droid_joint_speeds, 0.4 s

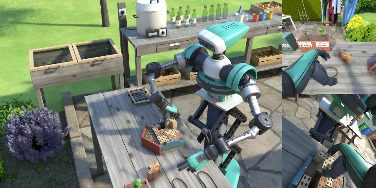R joints 84 24 -85 85 116 -96 -101, 395 -24 119, 1 1 -100, -96 29 -1, 54, tips 15 11 124, 24 80 125, 6 80 125, -10 43 56, -22 41 51. L joints 46 56 -28 73 92 -59 7, 605 351 147, 1 -58 -81, -100 -1 -1, 73, tips 15 -2 124, 24 -90 125, 6 -91 125, -10 -40 66, -21 -39 60. Torso joints 278. Base. Camera 1414 1174 1263, -48 -71 -52, -82 57 -4

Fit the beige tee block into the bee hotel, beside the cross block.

[-0.04, -0.01, -0.03, -0.03, -0.04, 0.04, -0.04, 0.59, 0.000, 0.000, 0.000, 0.000, 0.000, 0.000, 0.000, 0.000, 0.000, 0.000, 0.000, 0.000, 0.000, 0.000, 0.000, 0.00, 0.00, 0.00, 0.00, 0.00, 0.00, 0.00, 0.23, 0.000, 0.000, 0.000, 0.000, 0.000, 0.000, 0.000, 0.000, 0.000, 0.000, 0.000, 0.000, 0.000, 0.000, 0.000, 0.000, 0.000, 0.000, 0.000]
